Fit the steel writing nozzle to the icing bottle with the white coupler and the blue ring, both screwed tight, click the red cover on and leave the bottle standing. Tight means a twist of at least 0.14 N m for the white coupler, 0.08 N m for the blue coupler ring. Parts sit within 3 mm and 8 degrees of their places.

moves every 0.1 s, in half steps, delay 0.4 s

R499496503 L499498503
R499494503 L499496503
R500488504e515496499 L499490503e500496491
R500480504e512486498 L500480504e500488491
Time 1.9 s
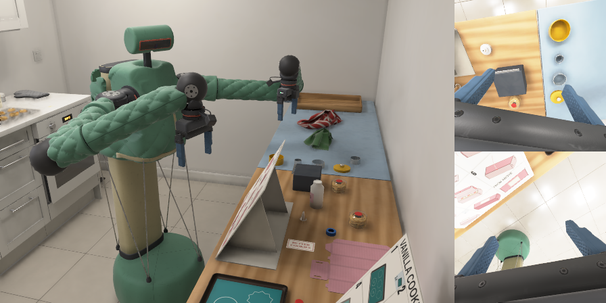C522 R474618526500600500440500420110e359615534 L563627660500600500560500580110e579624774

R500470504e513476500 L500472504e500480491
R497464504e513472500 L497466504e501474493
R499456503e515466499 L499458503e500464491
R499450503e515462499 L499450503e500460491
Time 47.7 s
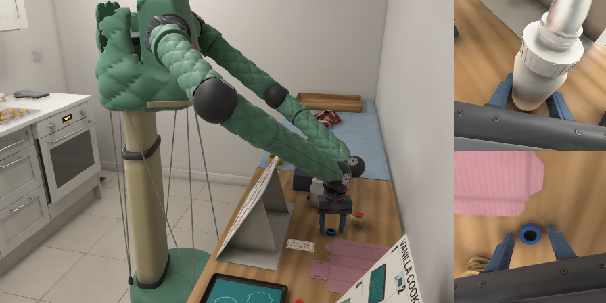C522 R586694537500600500400500502054e488564501 L579690583423552464458500591049e553612700

hold
hold
hold
hold
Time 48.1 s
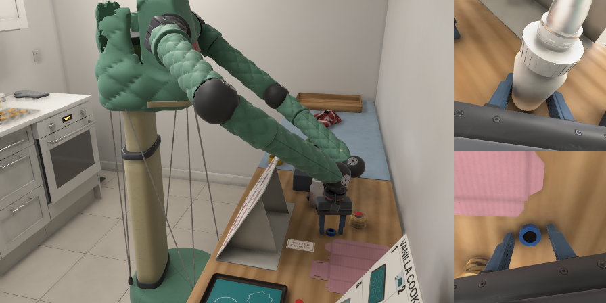C522 R586694538500600500400500502054e489564502 L579690583423552464458500591049e553612700

hold
R496496502500500500490
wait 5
R499482503
R498464505500494500500
R498438513499476498500
R498418522500458500500e499470494
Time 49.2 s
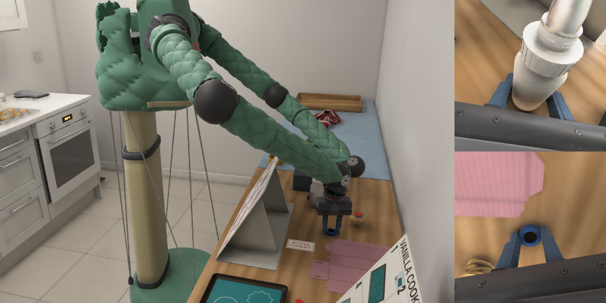C522 R586694537500600500400500502032e488564501 L579690583423552464458500591049e553612700

R497408540500446500500
R499408562500440500500
R497414579500436500500
R499422587501436502500
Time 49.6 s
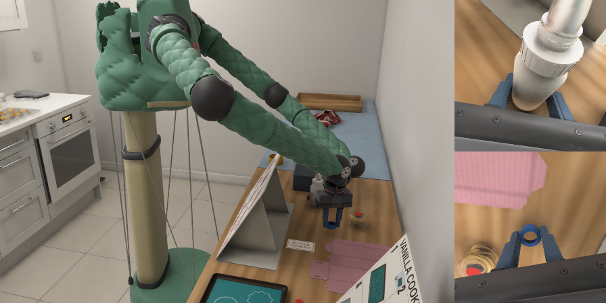C522 R586686539500600500401500490032e486562500 L579690583422552464458500591049e553612700

R498432592499438503500
R498436597498438501500e545488516
R498440597500438500500e548484517
R499442594500442500500
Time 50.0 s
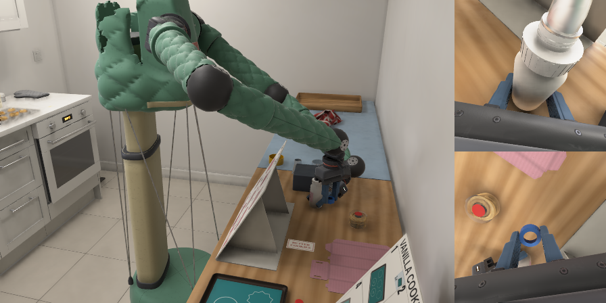C522 R585668552501600500414501448032e485555498 L579690583423552464458500591049e553612700

R496458582500454500500
R498474567500470500500
R497494545501486502500
R497506524
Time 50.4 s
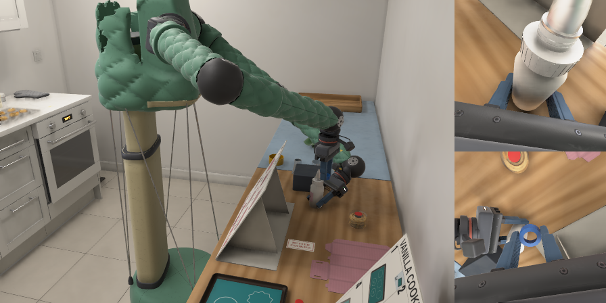C522 R586655571500600500446500416032e491551500 L579690583422552464458500591049e553612700

R498508508
hold
hold
R497496504
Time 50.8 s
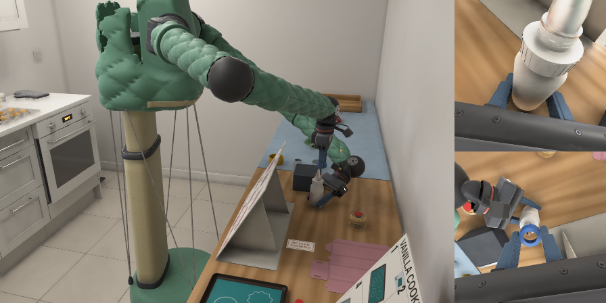C522 R585651583500600500463500407032e498551503 L579690583423552464458500591049e553612700

hold
hold
R493502504
R489508506
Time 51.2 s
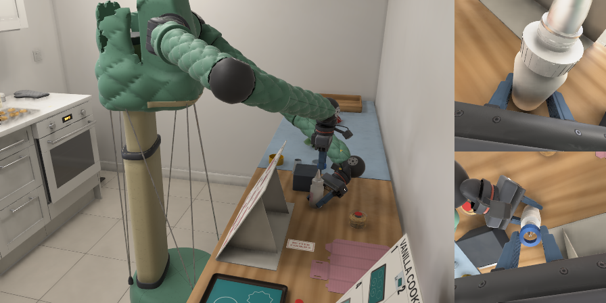C522 R585652584500600500463500407032e499551504 L579690583423552464458500591049e553612700

R488516507
R489522508
R492526507
R495528503
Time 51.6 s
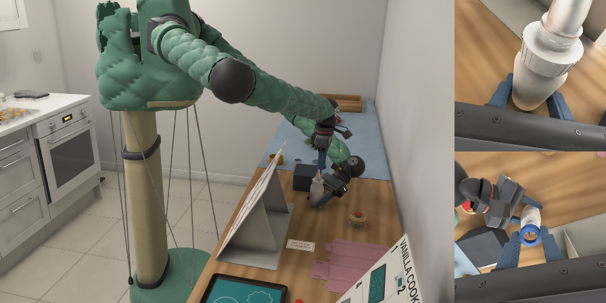C522 R585653584500600500463500407032e499551504 L579690583423552464458500591049e553612700

R496526502
R497524504
R497518504
R497514504
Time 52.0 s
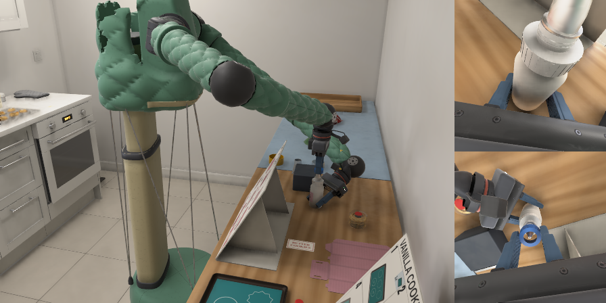C522 R583659585499600500463500407032e499554504 L579690583423552464458500591049e553612700

R499508503499500498500
R498508501
hold
hold
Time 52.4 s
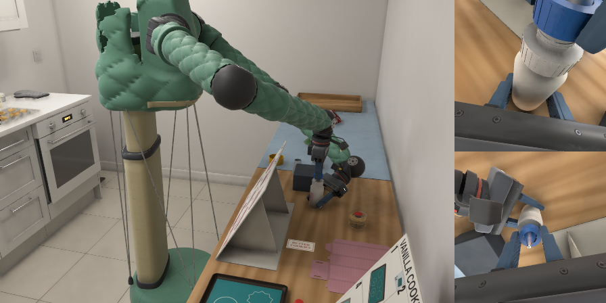C522 R583663585500600500463500407032e500556505 L579690583423552464458500591049e553612700

hold
R496508502498500501510
R496508502500500500509
hold
R499504503
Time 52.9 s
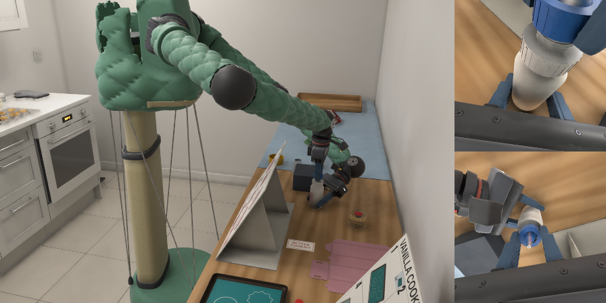C522 R583664585500600500463500407032e500556505 L579690583423552464458500591049e553612699

R499494503
R497490504
hold
hold
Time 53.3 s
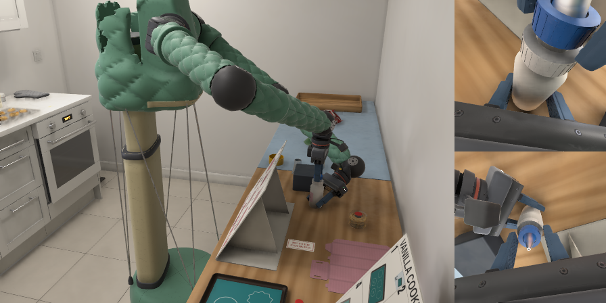C522 R583665585500600501463501407041e500557505 L579690583423552464458500591049e553612700

R496496502498500501484
hold
hold
hold
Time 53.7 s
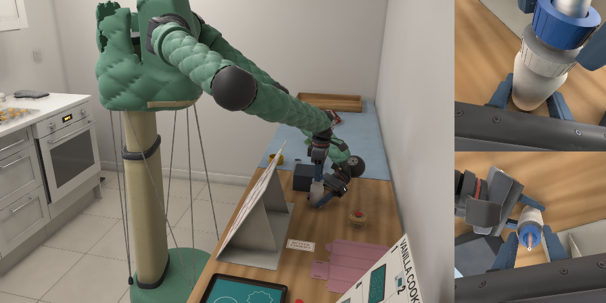C522 R583665585500600500463501407041e500557505 L579690583423552464458500591049e553612700

hold
hold
R499498503500544500490e510504506
R499498503500588500500
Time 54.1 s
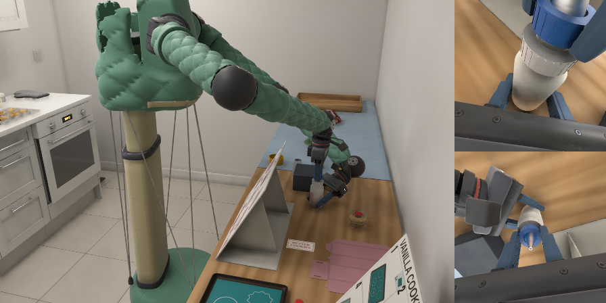C522 R583664585500600500463500407032e500557505 L579690583423552464458500591049e553612700

R499498503499608498500
R496500502499608498500
R496500502502608499500e502514504
R499500503502608499500
R499498503500608500500
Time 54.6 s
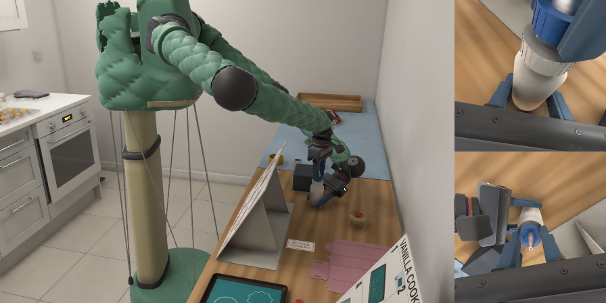C522 R583665585500600499422499437032e500558505 L579690583422552464458500591049e553612699

R499498503499610498500
R499498503499608498500
R499498503499610498500e503516505
R499498503499610498500
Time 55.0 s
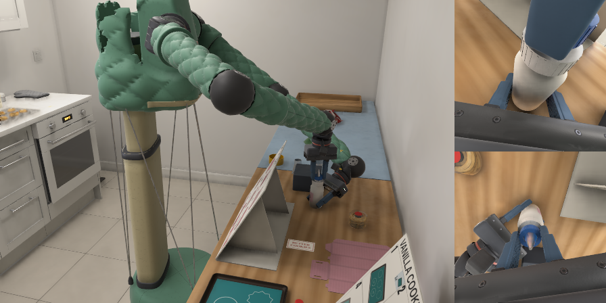C522 R583665585499600500401499511032e498560505 L579690583422552464458500591049e553612699

R499500503500608500500
R497500504500608500500e502516504
R499498503499608498500
R499498503499610498500
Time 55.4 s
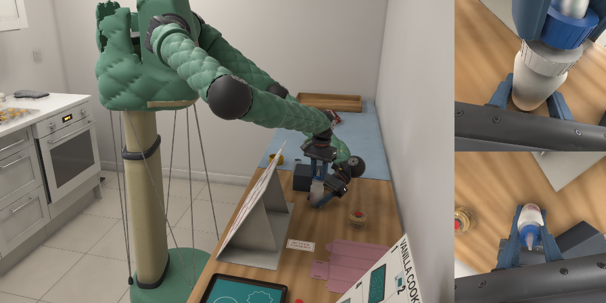C522 R583665585500600500431500573032e497563505 L579690583422552464458500591049e553612699

R499498503500608500500
R499498503502608499500e500518504
R499498503501606497500
R499498503499610498500
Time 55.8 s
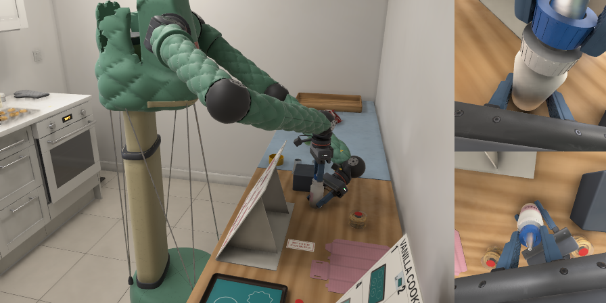C522 R583665585500600500504500600032e496565505 L579690583422552464458499591049e553612699

R499498503500610500500e501518506
R499498503500610500500
R499498503499608498500
R499498503499608498500e500518504
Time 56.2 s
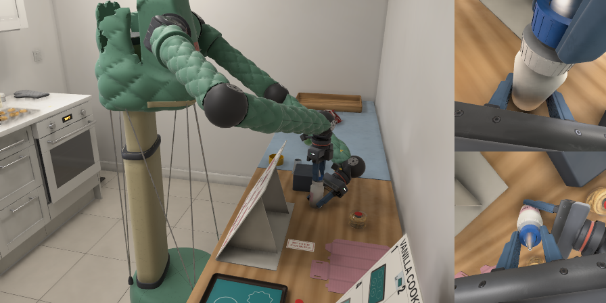C522 R583665585500600500573500568031e494568505 L579690583422552464458500591049e553612699

R499498503501602497500
R499498503502562499500
R498498501500524500500
hold
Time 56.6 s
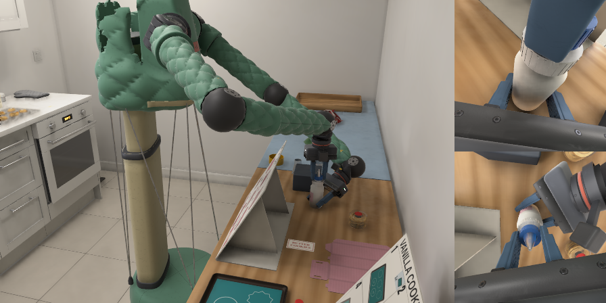C522 R583665585499600500600501494031e493571505 L579690583422552464458500591049e553611699

hold
R499498503499500498510
hold
hold
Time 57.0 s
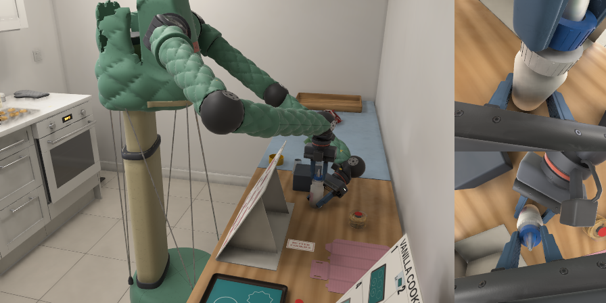C522 R583665585500600500590501457031e492573505 L579690583422552464458499591049e553612699

hold
R497496504500492500500
R496494502500454500500
R496494502500412500500e513490502
R496496502500392500500
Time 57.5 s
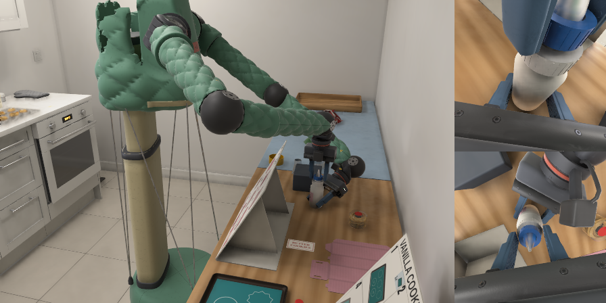C522 R583665585500600500590500457041e492573505 L579690583422552464458500591049e553612699

R499494503500388500500
R499496503500386500500e516490505
R499496503500390500500
R497496504500390500500
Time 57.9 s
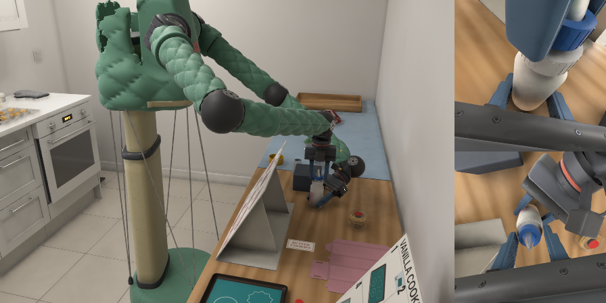C522 R583665585500600500600500498041e493571505 L579690583423552464458500591049e553612700

R496496502500386500500e516490505
R498496501500386500500
R499496503499386498500
R497496504500388500500e514492504
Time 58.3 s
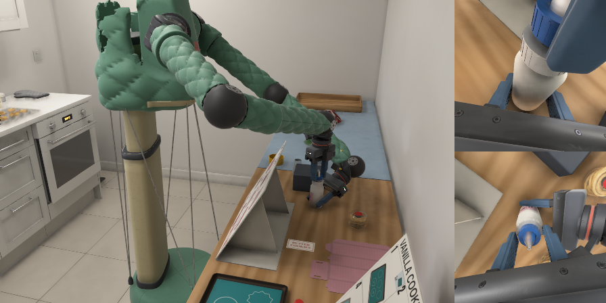C522 R583665585500600500570500572041e494568505 L579690583423552464458500591049e553612699

R496496502500388500500
R498496501500386500500e516488505
R497496504500388500500
R497496504500388500500
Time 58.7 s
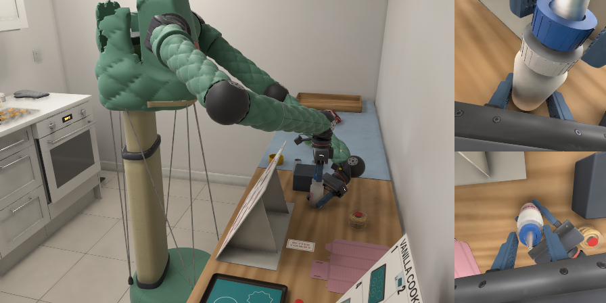C522 R583665585500600500495500600041e496565505 L579690583423552464458500591049e553612700

R497498504500388500500e514490504
R498496501500386500500
R499496503500388500500
R497496504500390500500e515492506
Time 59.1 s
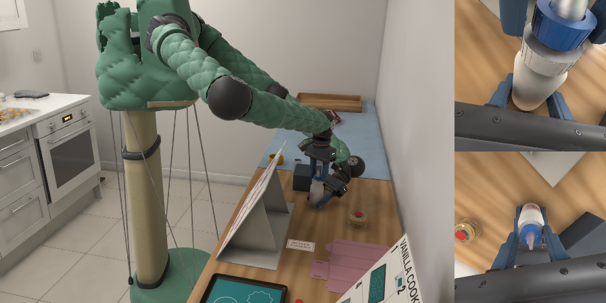C522 R583665585500600500429500571041e497563505 L579690583423552464458500591049e553612700

R497498504500394500500
R498496501500434500500
hold
R496496502500496500500
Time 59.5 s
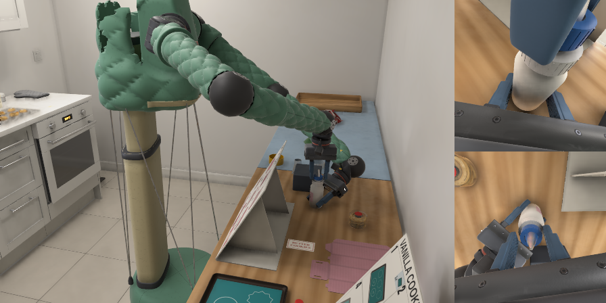C522 R583665585500600500400500498041e498560505 L579690583423552464458500591049e553612700

R497496504500500500484
hold
hold
hold
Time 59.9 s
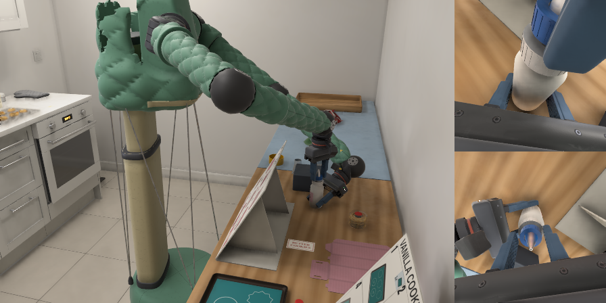C522 R583665585500600500414500449041e499558505 L579690583423552464458500591049e553612699

R498498501498508501500
R498498501498546501500
R496498502500586500490e505512504
R496498502500608500500
